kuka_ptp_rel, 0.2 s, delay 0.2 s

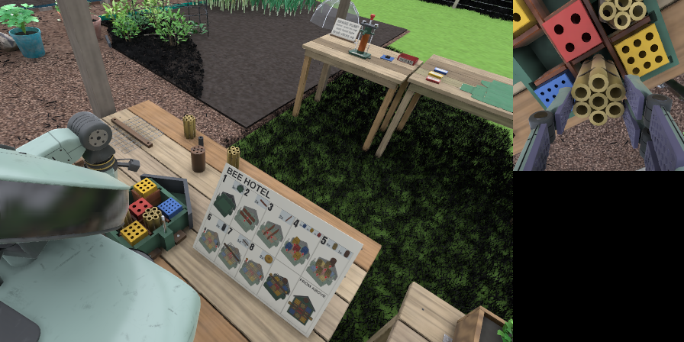R joints -117 105 65 127 63 100 29, 446 257 164, 0 0 -100, -71 -71 0, 49. Torso joints 608. Base. Camera 96 -261 821, 69 23 -68, 40 -91 10

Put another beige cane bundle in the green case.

PTP_REL {A1 -0.17, A2 -1.27, A3 2.33, A4 1.24, A5 2.37, A6 -1.26, A7 -0.17}
GRIP(43.0)
